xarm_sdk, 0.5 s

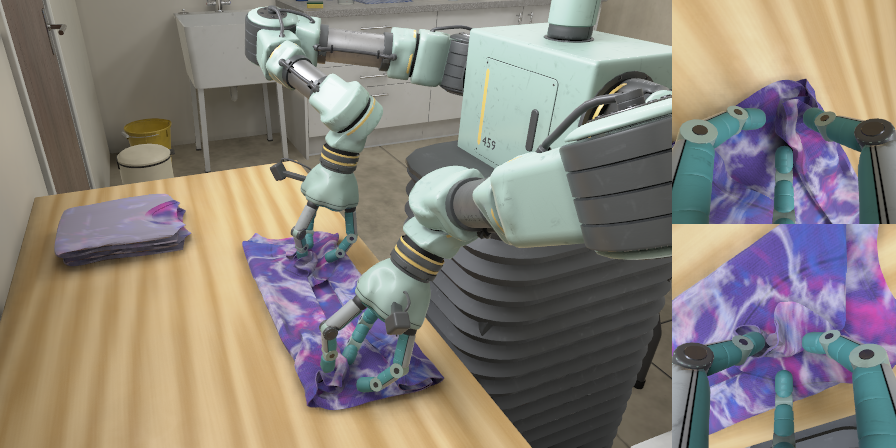R 397 -88 39, 28 0 -96, -83 -50 -24, 39, tips 0 -28 146, 24 14 146, -24 14 146. L 444 177 30, 52 0 -85, 85 0 52, 39, tips 0 28 146, 24 -14 146, -24 -14 146. Base. Camera 637 631 509, -32 -81 -49, -93 36 0
right.set_servo_cartesian([396.7, -88.3, 38.5, -165.9, -7.7, -61.0])
right.set_gripper_position(236)
right.move_thumb(0.0, -28.4, 146.3)
right.move_index(23.5, 13.7, 146.4)
right.move_middle(-23.8, 13.7, 146.4)
left.set_servo_cartesian([444.3, 176.9, 30.3, 148.4, 0.0, 90.0])
left.set_gripper_position(236)
left.move_thumb(0.0, 28.4, 146.1)
left.move_index(23.8, -13.8, 145.8)
left.move_middle(-23.6, -13.6, 146.1)
base.move(0.0, 0.0, 0.0)

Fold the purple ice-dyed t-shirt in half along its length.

right.set_servo_cartesian([370.4, -86.9, 58.3, -173.6, -3.4, -60.2])
right.set_gripper_position(248)
right.move_thumb(0.0, -29.0, 146.4)
right.move_index(24.9, 14.4, 146.7)
right.move_middle(-25.1, 14.4, 146.7)
left.set_servo_cartesian([415.8, 179.2, 54.3, 159.9, -0.1, 90.0])
left.set_gripper_position(249)
left.move_thumb(0.0, 29.0, 145.9)
left.move_index(25.1, -14.7, 146.1)
left.move_middle(-25.1, -14.5, 146.4)
base.move(0.0, 0.1, 0.0)
